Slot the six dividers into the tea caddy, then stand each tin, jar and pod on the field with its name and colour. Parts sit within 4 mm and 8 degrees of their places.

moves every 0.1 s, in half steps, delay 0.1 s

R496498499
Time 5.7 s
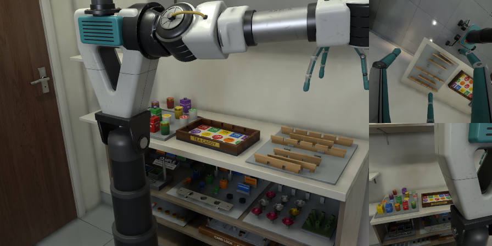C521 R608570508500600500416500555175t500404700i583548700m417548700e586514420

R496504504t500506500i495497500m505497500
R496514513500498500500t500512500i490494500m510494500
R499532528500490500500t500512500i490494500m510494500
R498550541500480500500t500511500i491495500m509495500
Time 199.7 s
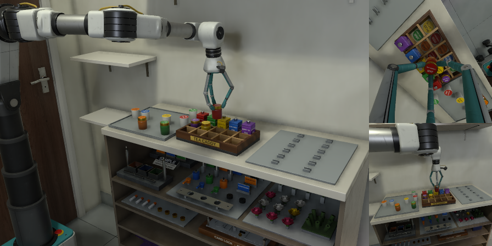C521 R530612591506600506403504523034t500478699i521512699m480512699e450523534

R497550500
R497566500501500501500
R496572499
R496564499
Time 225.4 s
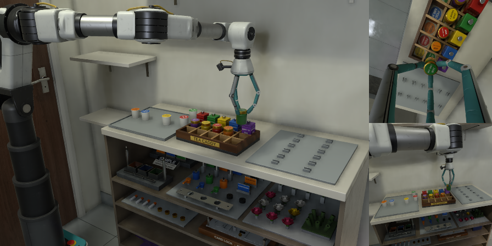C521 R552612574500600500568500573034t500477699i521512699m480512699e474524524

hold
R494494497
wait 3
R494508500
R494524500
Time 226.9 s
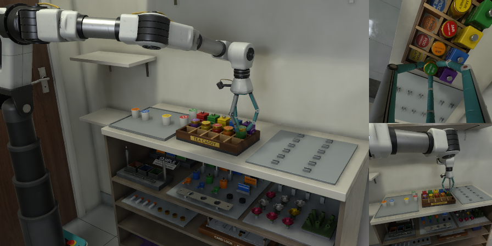C521 R552631574500600500568500573034t500477699i521511699m480512699e475529528

hold
hold
hold
Rt500510497i486492495m514491495
R496496499t500503500i495497499m505497499
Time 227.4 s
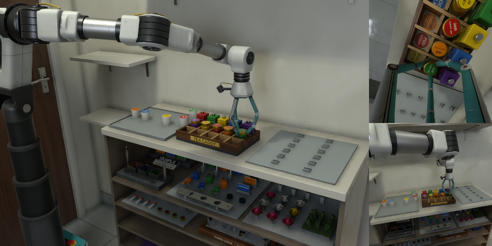C521 R552633574500600501568499573035t500476699i522512699m479512699e475529529

Rt500499500i501500500m499500500
Rt500499500i501501500m499501500
Rt500499500i501501500m498501500
Rt500498500i502501500m498501500
Rt500497500i502501500m498501500
hold
Rt500498500i501501500m498501500
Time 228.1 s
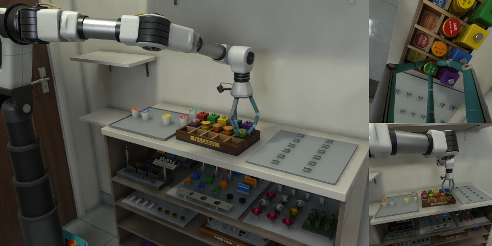C521 R552633574500600500568499573044t500472699i525514699m475514700e475529529

hold
R494494500t500499500
R494482500
R496466499
R496444499i500501500
R492432503t500497500i503502500m497501500
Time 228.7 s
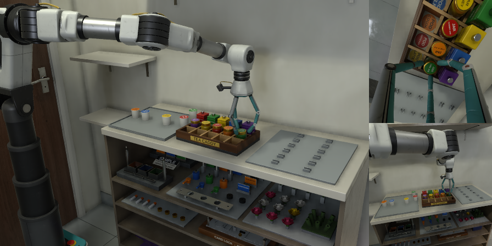C521 R552630574500600501568499573045t500471699i525514699m475515700e474528527

R477434525
R463448553m498501500
R448468582t500499500
R436482604499498501500e509492541
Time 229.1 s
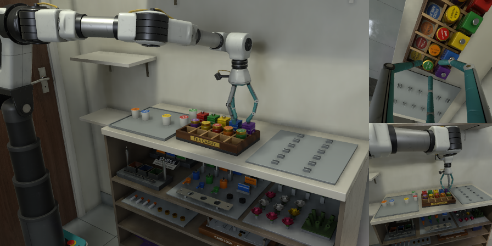C521 R548620579501600501568499573051t500468699i528516699m472516700e474526526

R431492616
R429494619500496500500
R427496617500494500500
R426496616
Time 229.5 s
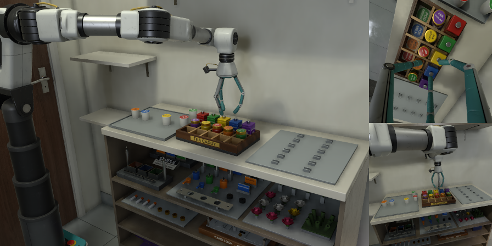C521 R537619600500600500567500574051t500468699i528516699m472516700e476525534

R427496617501494501500
R429498616500494500500e504498573
R429498616500494500500
R430496617
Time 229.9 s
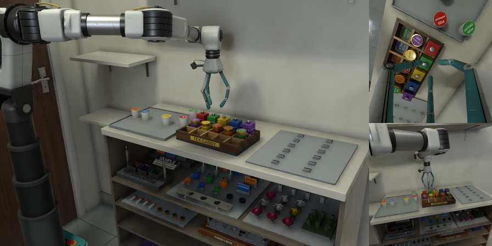C521 R525619621500600500564500577051t500468699i528516699m472516700e477525546

R429496619501496499500
R429498616503496500500
R434506607e489506587
R442516595
